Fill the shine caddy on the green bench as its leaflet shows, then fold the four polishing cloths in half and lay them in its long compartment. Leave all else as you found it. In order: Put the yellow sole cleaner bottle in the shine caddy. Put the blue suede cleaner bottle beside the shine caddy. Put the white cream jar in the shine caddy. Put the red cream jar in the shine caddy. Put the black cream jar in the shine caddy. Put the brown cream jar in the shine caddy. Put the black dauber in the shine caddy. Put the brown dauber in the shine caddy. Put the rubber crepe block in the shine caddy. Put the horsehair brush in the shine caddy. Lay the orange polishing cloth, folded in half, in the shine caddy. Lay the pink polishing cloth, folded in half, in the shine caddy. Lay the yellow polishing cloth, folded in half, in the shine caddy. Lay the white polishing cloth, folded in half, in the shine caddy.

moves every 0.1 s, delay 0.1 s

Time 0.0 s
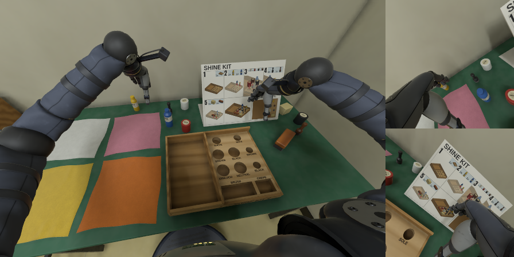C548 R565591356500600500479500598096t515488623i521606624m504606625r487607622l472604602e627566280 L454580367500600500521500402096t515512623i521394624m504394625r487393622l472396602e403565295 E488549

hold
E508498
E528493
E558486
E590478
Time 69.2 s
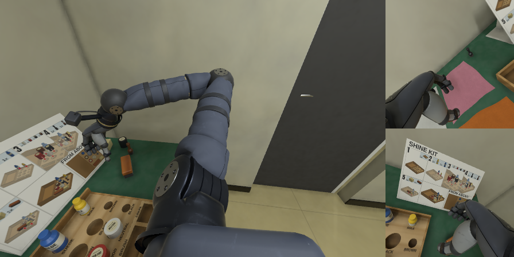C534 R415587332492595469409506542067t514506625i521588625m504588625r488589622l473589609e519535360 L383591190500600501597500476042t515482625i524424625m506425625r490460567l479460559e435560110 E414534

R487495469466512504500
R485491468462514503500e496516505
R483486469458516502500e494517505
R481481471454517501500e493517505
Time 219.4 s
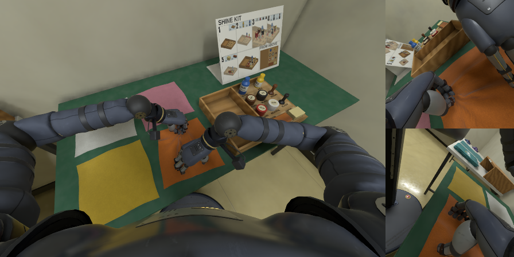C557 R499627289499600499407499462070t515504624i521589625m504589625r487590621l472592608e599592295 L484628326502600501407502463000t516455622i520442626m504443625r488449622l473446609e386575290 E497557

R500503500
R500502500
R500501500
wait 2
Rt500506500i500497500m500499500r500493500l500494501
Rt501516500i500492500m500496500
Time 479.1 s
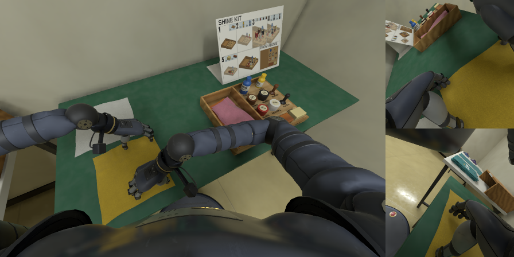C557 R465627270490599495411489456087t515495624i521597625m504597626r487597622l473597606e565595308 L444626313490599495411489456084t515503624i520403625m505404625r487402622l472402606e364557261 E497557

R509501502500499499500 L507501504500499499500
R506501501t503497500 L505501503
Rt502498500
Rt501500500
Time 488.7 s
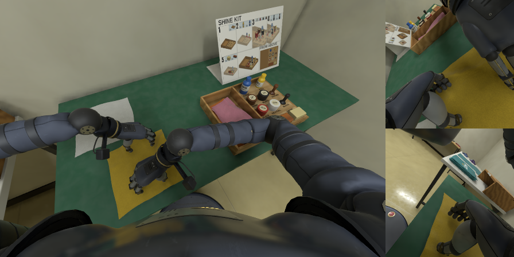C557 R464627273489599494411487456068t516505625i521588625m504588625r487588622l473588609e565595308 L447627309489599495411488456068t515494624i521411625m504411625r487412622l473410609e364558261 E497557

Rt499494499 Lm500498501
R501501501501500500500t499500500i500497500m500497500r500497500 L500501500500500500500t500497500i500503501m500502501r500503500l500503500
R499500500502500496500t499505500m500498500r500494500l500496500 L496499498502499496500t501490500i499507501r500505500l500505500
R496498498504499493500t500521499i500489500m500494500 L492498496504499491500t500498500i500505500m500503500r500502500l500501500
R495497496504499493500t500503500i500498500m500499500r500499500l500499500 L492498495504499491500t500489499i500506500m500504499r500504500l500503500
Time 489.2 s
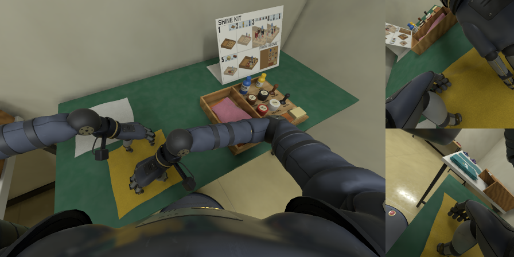C557 R463627273493600496411492456063t515507625i521585625m504586625r487584622l473585609e561593309 L445627308493600497411493455060t515488625i521414626m504413626r487415622l473414609e362557255 E497557

R496498496503499495500i500502500r500502500l500503500 L494498496503499494500t500503500i500501500m500502500r500499500l500499500
R499500499l500502500 L498500498
R501502500500500499500l500501500 L501502500501500499500t500506500m500499500
R501505500 L501505501i500499500
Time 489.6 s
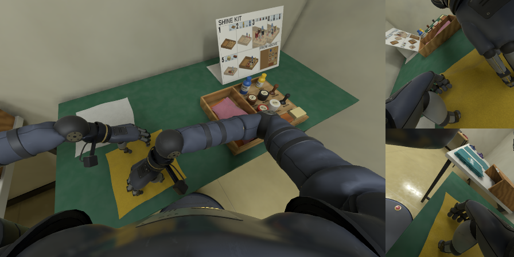C557 R462626272499600500411499454060t515509625i521584625m504585625r487585622l473587609e557592311 L444626307501600501411501454058t515489625i521416626m504416626r487415622l472413609e361557251 E497557

R500507499l500501500 L499507500
R499505500
hold
Rt500501500
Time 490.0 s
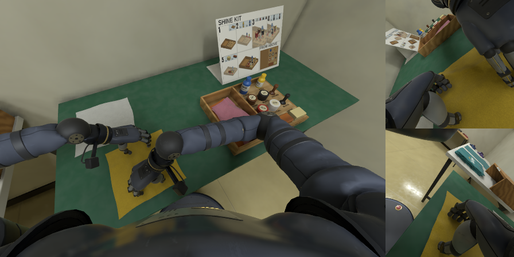C557 R462628272499600499411499455062t515508624i521585625m504585625r487585622l473588609e557592310 L444628308501600501411502454060t515490624i521415626m504415625r487415622l472413609e361557251 E497557

Lt500501500
Rt500503500i500497500m500498500r500498500l500497500 L500501500t500498500i500502500m500503500r500503500l500502500
R501501501t500513499i500493500m500497500r500495500l500494500 L501501501t501490500i500505500r500506500l500505500
R502501501t501528496i500486499m500493499 L502501501t501478497i500511499m500505499l500505500
R503501502t503544488i499479496m500487498r500495500l500496500 L503501502t503462491i500518497m500509498r500504500l500504500
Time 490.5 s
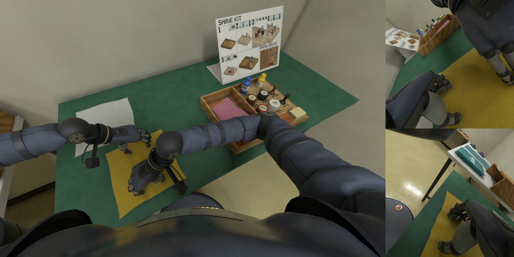C557 R463628272500600499411499455054t515513624i521580625m504583625r487582622l473583609e557592310 L444628308501600501411502454056t515489624i521419626m504417625r487419622l473417609e362557251 E497557

R503501502t504541485i499477494m500485497r500493500l500493500 L504501502t504455484i499523495m500514497r500505500l500505500
R503500502t502520492i500484496m500487498r500489500l500489500 L503500502t503473490m500513498r500508500l500508500
R503499501t500502500i500494499m500492499r500489500l500490500 L503500501t501492498i500508499r500508500l500508500
R503499501t499494505i500498501m500498501r500495500l500496500 L503500501t499506505i500500501m500502501r500504500l500504500
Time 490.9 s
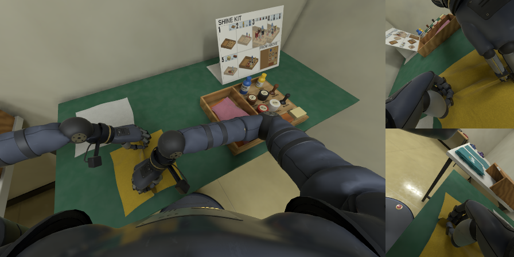C557 R464628273499600499411499455000t518550615i521562623m504565622r487570622l473572609e559592310 L446628308501600501411502454000t518448614i520439622m504433622r487427622l472426609e362558253 E497557

R502500501t498482508i500505502m500504502r500501500l500501500 L503500501t498520508i501494502m500497502
R502500502t497474508i500510502m500507502r500505500l500504500 L502500502t497528509i500489503m500494503r500498500l500498500
R503500501t498478505m500506502l500504500 L502500501500500499500t498524506i501490502
R502500501 Li500492501
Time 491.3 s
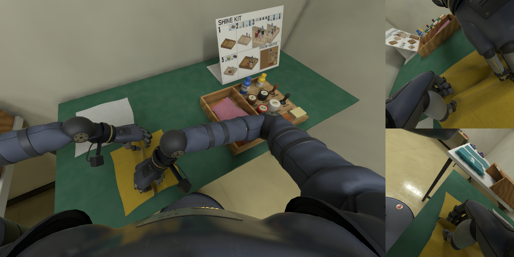C557 R465628273499600499411499455024t515530623i521568625m504570624r487572622l473573609e560592310 L447628309502600501411502454023t515469623i521434624m504430625r487428622l472426609e362558254 E497557

Rt500493501 Lt500508501
Rt500494501 L500501500t500507501i500499500
Lt500507501
R500501500t500499500i500498500m500498500r500497500l500497500 Lt500508501
R499501499t501509499i500496500r500494500l500494500
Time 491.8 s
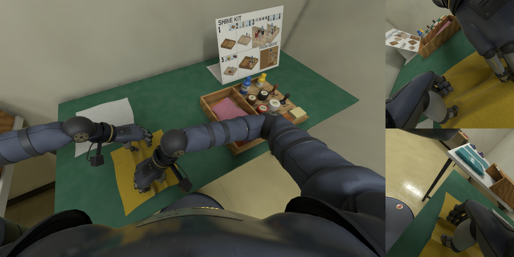C557 R465628273499600499411499455034t515523624i521572625m504572625r487573622l473575609e561592310 L447628309502600501411503454033t515476624i521428625m504428625r487427622l472425609e362558254 E497557

R498501499t502521494i500491498m500495498 Lt500508501
R497501499t504535487i500484495m500491497
R497500498t504537481i500480493m501488496r500497500l500497500
R497500498t503525487i500484495m501490497r500496500l500496500 Lt501507501
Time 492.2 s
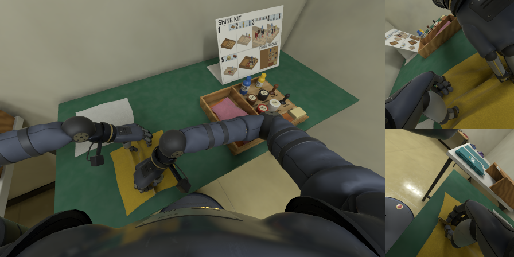C557 R464628273499600499411499455000t517547617i521560622m504564623r487567622l473569609e560592310 L447628309502600501411503454035t515478624i521428625m504428625r487427622l472425609e362558254 E497557

R498500498t503518491m500493498r500495500l500495500
Rt502512495i499486496m500494499r500496500l500496500
Rt501507497i498487496m500495499r500496500l500496500
R499500500t500501501i499490498m500497501r500496500l500496500
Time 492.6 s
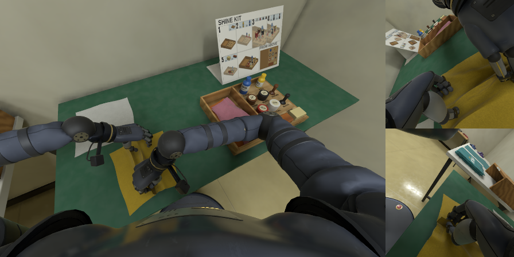C557 R464628272499600499411499455000t517551617i521562624m504560623r487561622l473563609e559592310 L447628309502600501411503454036t515479624i521428625m504428625r487427622l472425609e362558254 E497557

Rt499496503i499494499m500498501
Rt499493504i500495499m500499501r500497500l500497500
Rt499493504i500496499r500497500l500497500
Rt500494503i500498500 Lt500505501
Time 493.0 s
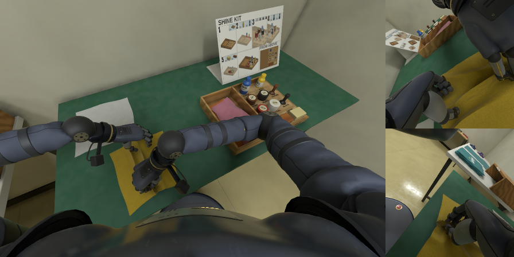C557 R463628272499600499411499455000t516545620i521559624m504559624r487558622l473559609e559592310 L447628309502600501411503454036t515479624i521428625m504428625r487427622l472425609e362558254 E497557

Rt500495502
Rr500499500l500499500
Rt500497501i500501500r500499500l500499500
hold
Rt500498501
Rt500498501i500501501
hold
R500500500t500503499i500498500m500499500r500499500
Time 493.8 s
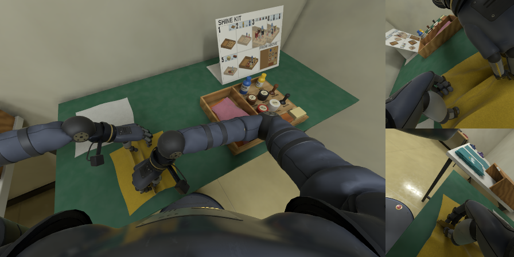C557 R463628272499600499411499455004t515539624i521558625m504559625r487555622l473557609e559592310 L447628309502600501411503454036t515479625i521428625m504428625r487427622l472425609e362558254 E497557

Rt501508497i500495498m500497499l500499500
R500500500t502515494i499492497m500495499 Lt500505500
Rt502515494i499492497m500495499
hold
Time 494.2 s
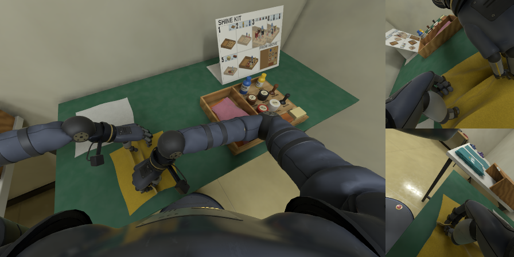C557 R464628272499600499411499455000t516543622i521557624m504556624r487554622l472556609e559592310 L447628309502600501411503454036t515479625i521428625m504428625r487427622l472425609e362558254 E497557

Ri500491497r500499500l500499500
Rt502515494m500496499
Rr500498500l500499500
Ri499490497m501496498l500499500 Lt500504501
R500499500l500499500
R500496499 L499501499
R500493499t502515493i500489496l500499500 L498501499
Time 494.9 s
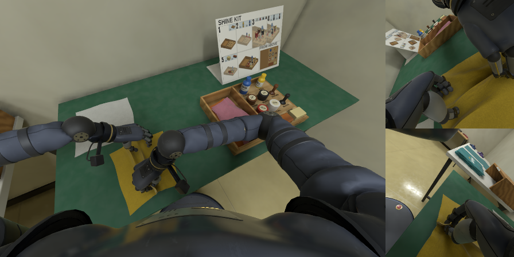C557 R464628272499600499411499455000t516544622i521557625m504555624r487552622l472554609e559592310 L447628309502600501411503454036t515479625i521428625m504428625r487427622l472425609e362558254 E497557

R500491499 L498500499
R500491498 L498500499t499504500
R500491498 L498499499
R500490499 L498499499
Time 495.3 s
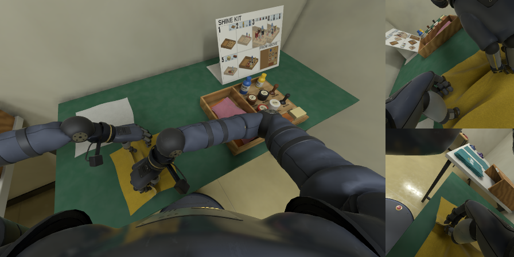C557 R464624272499600499411499454000t516544622i522557625m505555624r487552622l472553609e558590311 L446628309502600501411503454039t515481625i521428625m504428625r487427622l472425609e362558253 E497557

R500490499 L498498499t499500500
R500491499 L499498499t500497500
R500495499 Lt501494499i500501500m500501500r500506500l500505500
R500498500 Lt501490498i500504499m500503499l500506500
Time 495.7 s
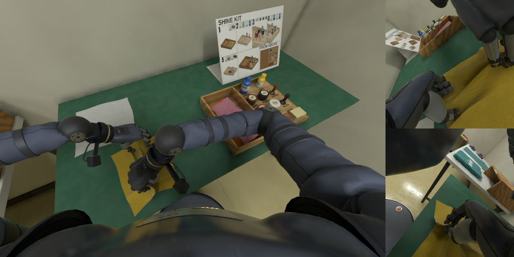C557 R464620271499600499411499454000t516544622i522557625m505554624r487552622l472553609e557589312 L446627308502600501411503454038t515481625i521428625m504428625r487427622l472425609e362557252 E497557

Lt501488498i500506499m500504499
Lt500494499i500503500r500503500l500503500
Lt500500501m500501500l500502500
R500495500 L500498499m500501501r500503500l500503500
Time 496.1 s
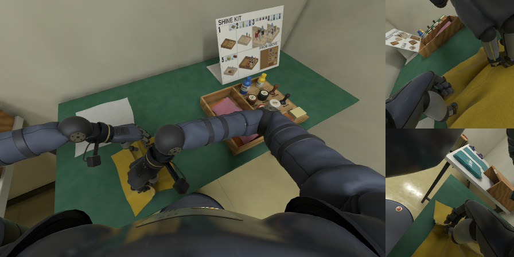C557 R464620272499600499411499455000t516544622i522557625m505554624r487552622l472553609e557589312 L446627308502600501411503454023t516470623i521432625m504431624r487433622l472432609e362557252 E497557

R499490501 L500495499500500501500
R499487501 L500493499m500502500r500503500l500503500
R499487501 L501494499i500501500
R499488501 L501494499t500506500i500496500m500495500r500491500l500491500
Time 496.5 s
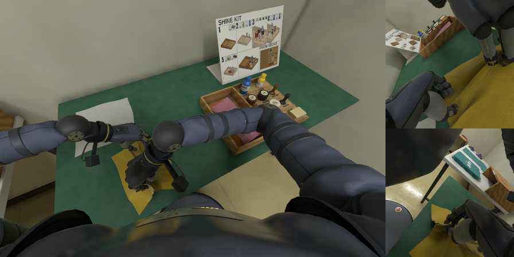C557 R463615272499600499411499455000t516544622i522557625m505554624r487552622l472553609e556586314 L446625308502600501411502454025t515473624i521432625m504433625r487437622l472435609e362557252 E497557

R499488501 L501494499
R499487501 L500494498499500501500
R499487501 L500494498m500499500
R500492501
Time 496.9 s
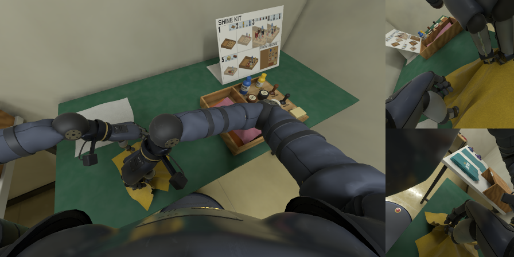C557 R463610272499600499411499455000t516544622i522557625m505554624r487552622l472553609e554583315 L446622307501600500411501454035t515478624i521428625m504427625r487427622l472426609e361556251 E497557

hold
hold
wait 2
L502501496
L504502493
